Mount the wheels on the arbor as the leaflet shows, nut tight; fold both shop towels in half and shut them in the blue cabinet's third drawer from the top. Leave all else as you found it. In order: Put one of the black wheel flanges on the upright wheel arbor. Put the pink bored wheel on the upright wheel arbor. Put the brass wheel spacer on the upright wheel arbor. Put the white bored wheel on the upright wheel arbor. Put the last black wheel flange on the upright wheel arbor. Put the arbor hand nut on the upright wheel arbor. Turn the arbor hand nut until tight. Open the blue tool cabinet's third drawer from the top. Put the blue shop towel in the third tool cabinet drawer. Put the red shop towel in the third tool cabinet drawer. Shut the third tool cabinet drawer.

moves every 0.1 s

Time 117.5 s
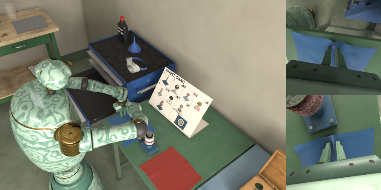C543 R493808480512597477413499450016e494721430 L464807528500600500587500550013e398757556

R500503499500500500492 L500503501500500501494
R500504499500500500493 L499503501500500500495
R500503499
R500503499499500500495 L499503501
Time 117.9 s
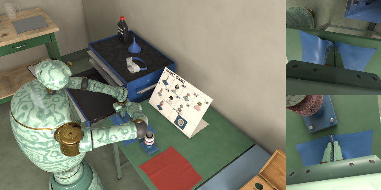C543 R493808480512597477413499450006e494721430 L464807528500600500587500550002e398757556

hold
hold
hold
hold
hold
hold
hold
hold
L499504501
hold
L499503501
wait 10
L499504501
hold
L499503501
R500504498
hold
R500503499
hold
hold
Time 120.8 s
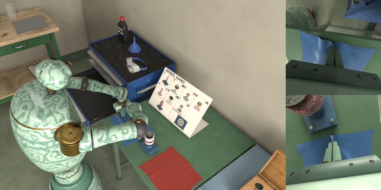C543 R493808480512597477413499450002e494721430 L464807528500600500587500550002e398757556

hold
hold
hold
hold
L499504501
hold
L499503501
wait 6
R500490498 L499490501
R500476498 L499476502500500501500
R500467498 L499467502
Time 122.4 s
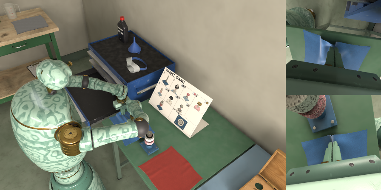C543 R493801480512597477413499450002e495718429 L464801529500600500587500550002e399754558

R500464498 L499464501
R500459498 L499460502
R501456498 L499456502
R500454498 L499454501
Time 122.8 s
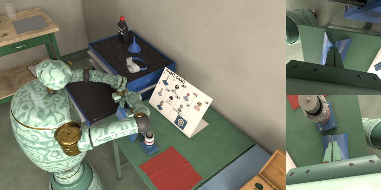C543 R493783480512597478413499450002e496706426 L464782528501600499587500550002e402743564

R497455497 L496455500e508468510
R487463492 L485463495
R475474486 L473473490
R467485482 L465485486
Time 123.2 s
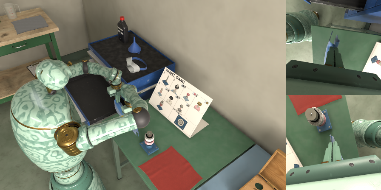C543 R485768476512597478413500450002e496694423 L457768525501600499587499550002e402731569

R464493480 L463493484
R469498483 L467497487e492495506
R478499487 L475498491
R488500492 L486500495
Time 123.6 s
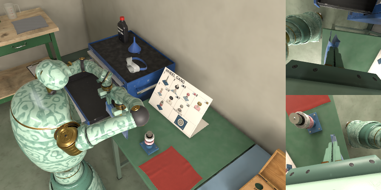C543 R473767471512597478413499450002e495689422 L445767519501600499587499550002e398728572

hold
R500500497 L498500501
hold
L499499501501500501500
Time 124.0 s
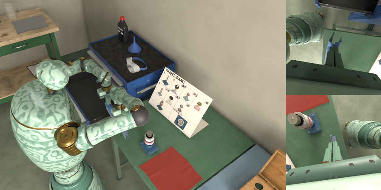C543 R472767470512597478413499450002e495689422 L444767519501600499587500550002e398728572

hold
L499500502
hold
hold
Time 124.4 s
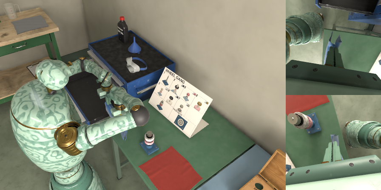C543 R472767470512597478413499450002e495689422 L444767519500600499587500550002e398728572

hold
B500504500
B499510501
B498517502
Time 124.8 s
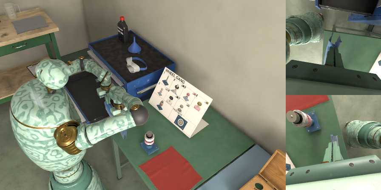C543 R471767473511597478413499450002e494689423 L443767521500600499586500550002e397728574

B498524503
B497529503
B496535503
B496540504
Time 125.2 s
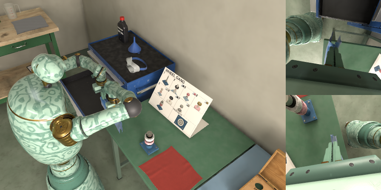C543 R462767485512597478414499449002e486689435 L433767533500600499586500551002e388728585

B496545504
B495549505
B495551505
B495553505
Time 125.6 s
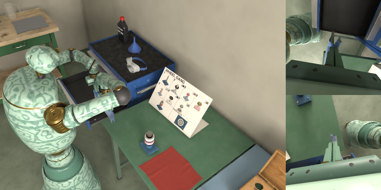C543 R448767504512597478415499448002e474689454 L419767552500600499585500552002e373728602

B495555505
B494555506
B494555506
B495553505
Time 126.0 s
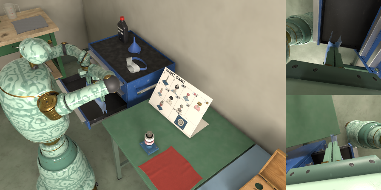C543 R432767525513597478415499447002e459689475 L402767572500600499584500554002e356728622

B495551505
B495548505
B496544504
B496539504
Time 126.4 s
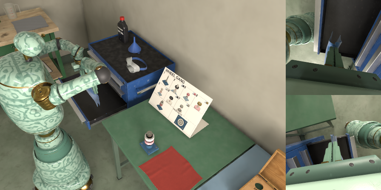C543 R419767543513597478416499445002e446689494 L388767590500600499584500555002e340728639

B497534503
B497529503
B498522503
B499516502
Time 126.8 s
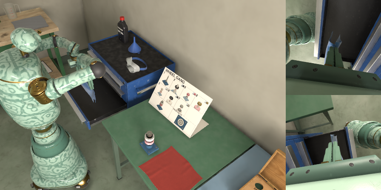C543 R411767553513597478417499445002e438689505 L380767599500600499583500556002e331728649

B499509500
hold
hold
hold
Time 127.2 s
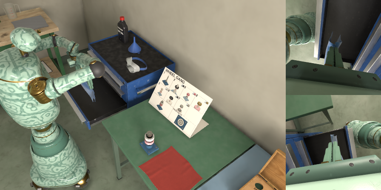C543 R410767553513597479417499445002e436689507 L379767600500600499583500556002e329728651

hold
R499499500500500500500 L499500500500500500500
hold
hold
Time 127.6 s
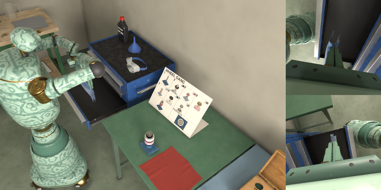C543 R410767554513597479417499445002e436689507 L379767600500600499583500556002e329728650

R501500499
hold
hold
hold
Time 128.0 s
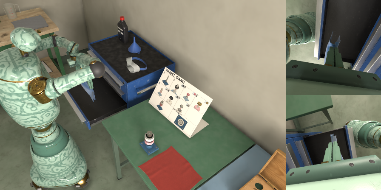C543 R410767554513597479417499445002e436689506 L379767600500600499583500556002e329728650

R496513496 L495512498
R492528494 L490527495
R490538493500499499500 L487538494500499500500
R489544492 L487543493e484537492
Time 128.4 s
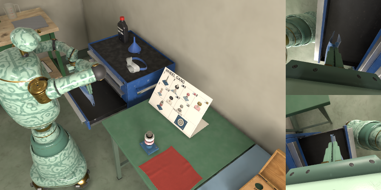C543 R407780551513597479417499444002e437696509 L375780597500600498583501556002e326736649

R491545493500499500500 L489544494501499500500
R494543495 L492543495
R496542496 L495542497
R497542497 L496542498500500500500
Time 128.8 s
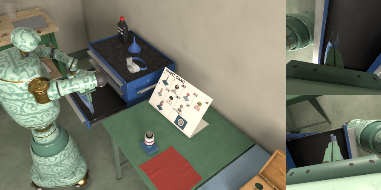C543 R404797550513597479417499444002e437710512 L372797595500600499582501557002e320751644

R499542498 L497541499e483528485
R501540500 L500539501e484526485
R506535504 L505535504
R511529507 L511529508
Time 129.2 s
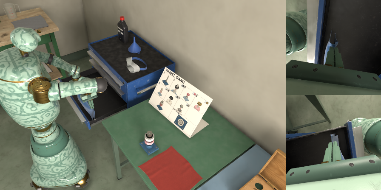C543 R405814550513597479417499444002e435723514 L373814596499600499582501557002e314761638

R516525510 L516525511
R518523512 L517523513
R518522512 L518522513
R518522512 L518522513
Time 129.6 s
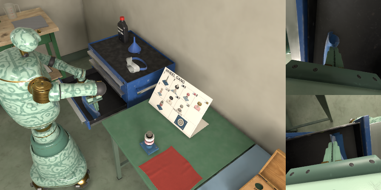C543 R413826556513597478417498444002e433731515 L381826602499600499582501557002e316765634

R518523512 L518523513
R518523512 L518523513
R518522513 L518522513
R518522512 L519521513501500498500
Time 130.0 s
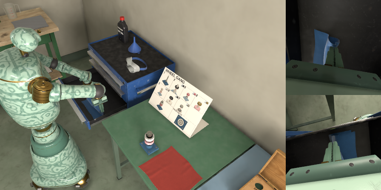C543 R421836561513597478417498444002e428739517 L389836607499600499582502557002e321767629

R517520512 L518520512
R517517512 L516517512
R515513510 L515512511
R513509509 L514509510
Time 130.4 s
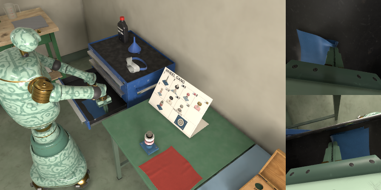C543 R428843566513597478418498443002e422745521 L396843612500600499582501557002e327767625

R512506508 L513506509
R511505507501500500520 L511504508500499500520
R507503504 L507503505
hold
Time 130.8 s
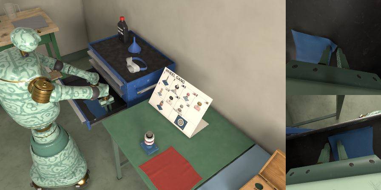C543 R432845569513597479418498443022e419748524 L400845615499600499582501557022e332766622

hold
hold
R500500500
hold
hold
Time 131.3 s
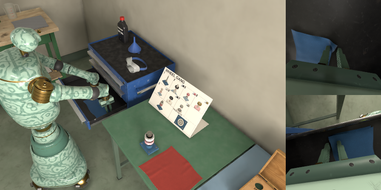C543 R432845569513597479418499443022e419748524 L400845615500600499582501557022e332766622

hold
hold
hold
R500499501
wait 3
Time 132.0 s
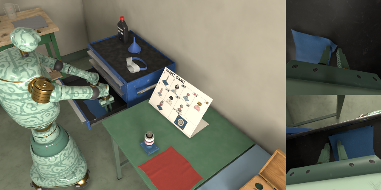C543 R432845569513597479418499443022e419748524 L400845615500600499582501557022e332766622

R498488499 L498487499
R497475498500500500514 L497475498500500500514
R496468497 L496469497
R496466497 L495466496
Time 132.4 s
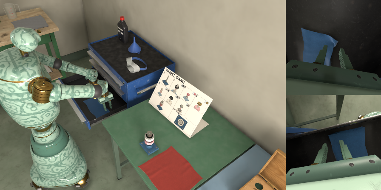C543 R431834568513597480418499443036e425742521 L399834614500600499582500557036e329765627

R495461496502500502500 L494461496
R494455495503500503500e522467484 L494455496
R493451495503500503500 L494451494
R493451495503500503500 L493451494500501501500
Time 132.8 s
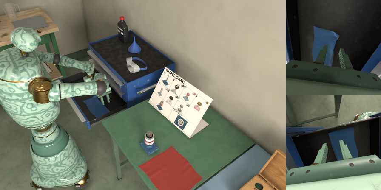C543 R428817567511598484418500443036e434728514 L397817612501600499582500557036e327759634

R493451495504500503500 L493451495
R493450495504500503500 L493451495500500501500
R493450495503500503500 L493451494
R493450495503500503500 L493450494501500501500
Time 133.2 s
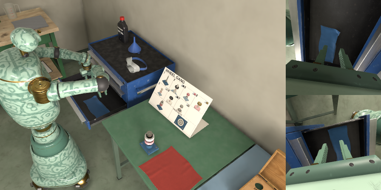C543 R425793565506599491418500443036e439714506 L394793609501600500582499557036e329749641

R492450495503500503500 L493450494
R493450495504500503500 L493451495
R493452495504500503500 L493453495
R493455495503500503500 L494455495e508466507
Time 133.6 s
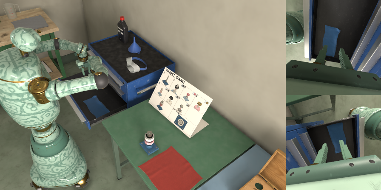C543 R422772563503600498418501443036e441702498 L391771607501600500582499557036e333733647

R494464496502500503500 L495464496
R496475498 L496475497500500501500
R498487499500500501500 L498487499
hold
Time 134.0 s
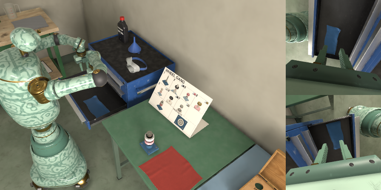C543 R421763562500600499418500443036e440695495 L390762606501600500582499557036e334724649

hold
hold
hold
B500496500
B500492500
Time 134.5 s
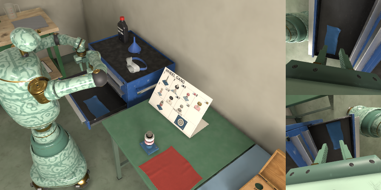C543 R421763562500600499418500443036e441695494 L390762606501600500582499557036e335724648

B500488500
B500483500
B501479500
B501475500
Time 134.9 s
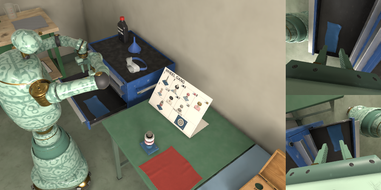C543 R425763556500600499418500443036e445695488 L394762600501600500582499557036e339724643

B500471500
B500467500
B501463500
B501460500
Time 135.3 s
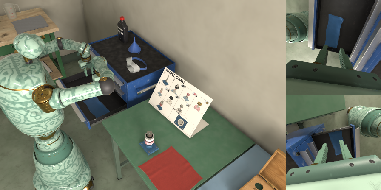C543 R434762544500600499418500443036e453695477 L403762588501600500582499557036e347724631

B501456500
B501453501
B501451501
B501448500
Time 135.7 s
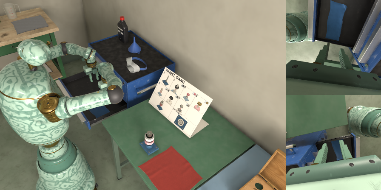C543 R446763527500600499418500443036e465695460 L415762571500600500582499557036e359724614

B501445500
B501443500
B501442500
B501440500
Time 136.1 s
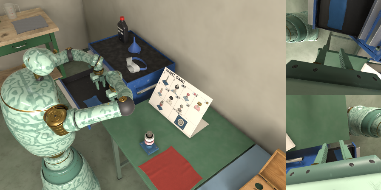C543 R459763509500600499418500443036e480695439 L428762553500600500582500557036e374724594

B501438500
B501437501
B501436501
B501436500
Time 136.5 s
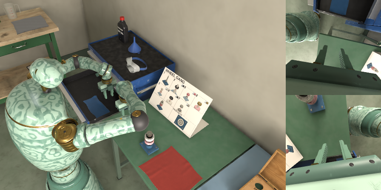C543 R477763484500600499418500443036e497695417 L446762528500600500582499557036e390724571

B502436500
B502436500
B501436500
B501437500
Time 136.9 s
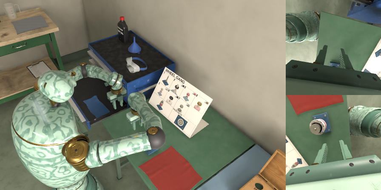C543 R492763464500600499418500443036e513695394 L461762508500600500582500557036e407724547

L499499499 B501438500
B501439500
B501441501
B501443501
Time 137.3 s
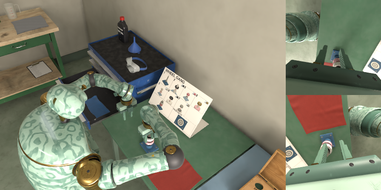C543 R510763439500600499418500443036e529695372 L479762482500600500582500557036e423723525

B501445500
B501447500
B501449500
B501452500
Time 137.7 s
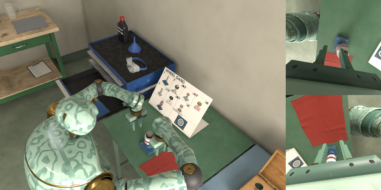C543 R524763419500600499418500443036e543695352 L493762463500600500582499557036e437723506

B501456500
B501459500
B501462500
B500465500
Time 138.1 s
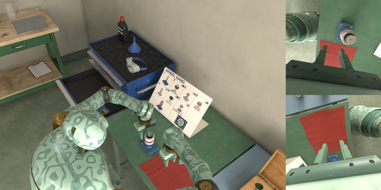C543 R535763405500600499418500443036e554695337 L504762448500600500582499557036e448723491

B500469500
B501473501
B501478501
B500482500
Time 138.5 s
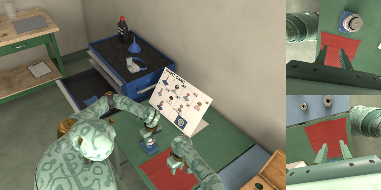C543 R541763395500600499418500443036e562695328 L510762439500600500582499557036e455723481

B500486500
B500490500
B500494500
hold
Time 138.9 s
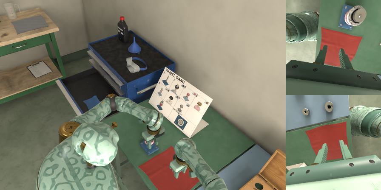C543 R544763391500600499418500443036e564695324 L513762434500600500582499557036e457723477

hold
hold
hold
hold
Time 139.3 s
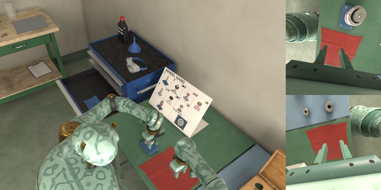C543 R544763391500600499418500443036e564695324 L513762434500600500582499557036e457723477

R503511502 L504511502503500502500
R507524505 L509523505505501504500
R511535507500501501500 L513532507507501505500
R513541508 L515537508509501506500
